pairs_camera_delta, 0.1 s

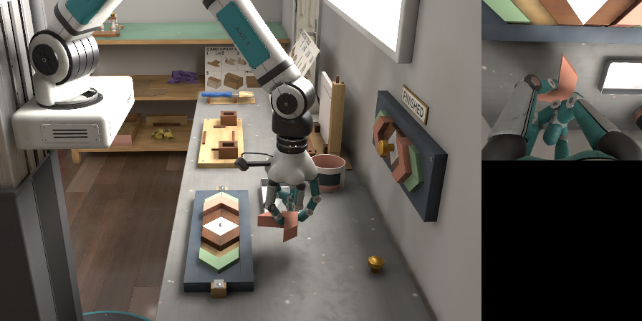R 100 112 1090, 1 91 41, 79 -26 56, 32, tips 0 -22 147, -21 7 87, 14 21 148, -14 20 147, 15 5 113. Base. Camera 622, 0 -91 -41

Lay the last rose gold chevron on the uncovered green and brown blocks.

position x=-19 y=+4 z=-7 rotation rx=+0.1 ry=+15.5 rz=+7.0 grip=-15 thumb thumb_x=+0 thumb_y=+5 thumb_z=-2 index index_x=+1 index_y=-1 index_z=+4 middle middle_x=-4 middle_y=-4 middle_z=-2 ring ring_x=+4 ring_y=-4 ring_z=-2 little little_x=+2 little_y=+1 little_z=-4
